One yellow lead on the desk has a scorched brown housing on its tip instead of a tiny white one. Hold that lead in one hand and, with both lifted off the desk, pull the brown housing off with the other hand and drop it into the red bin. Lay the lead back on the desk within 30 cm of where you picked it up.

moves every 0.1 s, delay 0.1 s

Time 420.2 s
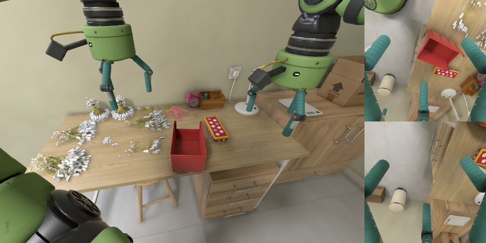C538 R559549320500600500418500557102e578506254 L470540329500600500418500557102e417500287

hold
R500502500 L500502500
R500507500e500507500 L500507500e500507500
R500514500e500514500 L500514500e500514500
R500522500e500522500 L500522500e500522500
R500528500e501526500 L500528500e499526500
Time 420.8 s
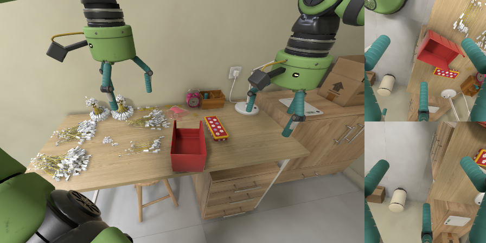C537 R559549320500600500418500557102e578506254 L470540329500600500418500557102e417500288

R500532500e502528500 L500531500e498529501
R500532500e502528500 L500531500e498529501
R500529500e501527500 L500529500e499528500
R500527500e500527500 L500528500e500527500
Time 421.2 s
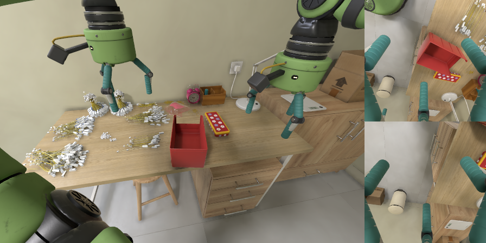C538 R559551320500600500418500557102e578506254 L470541329500600500418500557102e416501288

R500526500e500527500 L500527500e500527500
R500526500e500527500 L500526500e500527500
R500526500e500527500 L500526500e500526500
R500527500e500527500 L500526500e500526500
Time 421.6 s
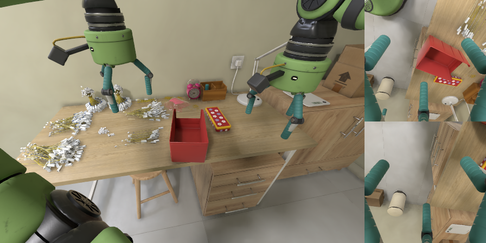C538 R559551320500600500418500557102e579506254 L470541329500600500418500557102e416501288

R500527500e500527500 L500527500e500526500
R500527500e500527500 L500526500e500526500
R500526500e499526500 L500526500e500526500
R500523500e498526500 L500523500e501525500
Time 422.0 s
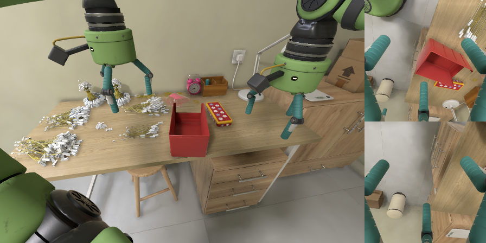C538 R559551320500600500418500557102e579506254 L470541329500600500418500557102e416501288

R500518500e496524500 L500519500e503523499
R500511500e497517500
L500505500
hold
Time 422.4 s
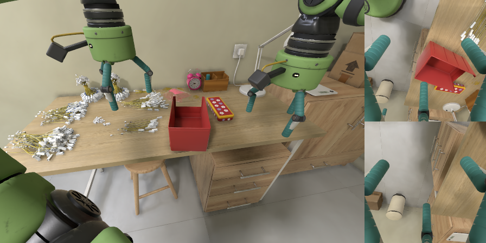C538 R559549320500600500418500557102e578506254 L470540329500600500418500557102e417500287

hold
hold
L500506507501496499495
L500510515502490499489
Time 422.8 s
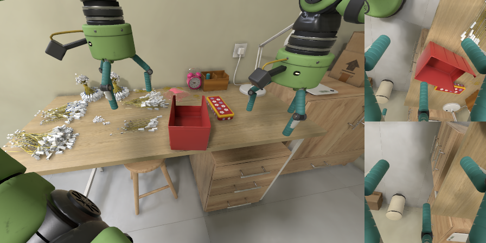C538 R559549320500600500418500557102e578506254 L470539329500600500418500557102e417500287

L500516524503484498500
L500520531504480498494e499509516
L500523535504478497500e498511518
L500524536505477497495
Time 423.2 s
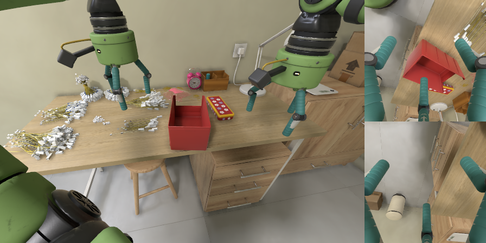C538 R559549320500600500418500557102e578506254 L470544336502600503410500544086e417501290

L499525536505477497500
L500525536505477497495
L500525536505477497500
L500527537505477497494
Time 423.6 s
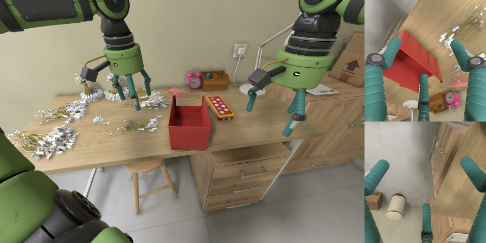C538 R559549320500600500418500557102e578506254 L470552348503600509402502518075e418503295

L499528537506477497500
L499530538506477498495
L500532538505477497500
L500534539505477497495
